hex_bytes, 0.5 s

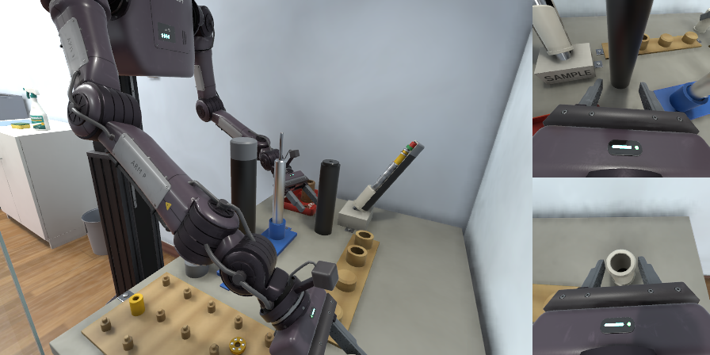R 130 369 238, 70 64 -31, -41 1 -91, 60. L 145 360 757, 57 50 -66, -76 0 -65, 66. Base. Camera 420, 1 34 94, 100 -3 0

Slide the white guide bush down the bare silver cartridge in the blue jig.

7FF7FB8078067FB804AC3800800800800800800667800800800
